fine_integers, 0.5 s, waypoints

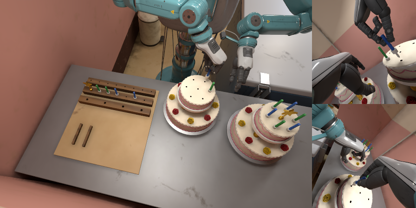R 494 102 287, 0 1 -100, 53 85 1, 0, tips 15 38 125, 16 56 126, 6 44 66. L 494 209 235, 47 -3 -88, -88 -14 -46, 38, tips 15 -11 124, 15 -83 126, 6 -44 74. Base. Camera 948 3 842, -44 -10 -89, -22 98 0
49428,10160,28739,-8611,-30168,-177,0,1521,3796,12534,1586,5613,12649,629,4365,6607,49366,20869,23455,-20944,18397,-5465,3782,1504,-1069,12438,1484,-8319,12568,646,-4382,7415,0,0,0

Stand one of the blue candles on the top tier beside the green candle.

49548,9863,27501,-8594,-30121,-717,0,1604,4699,12281,1798,4703,12381,625,4361,6589,49358,20864,23427,-20944,18397,-5465,3795,1486,-1038,12437,1531,-8274,12566,648,-4387,7359,13,-13,0
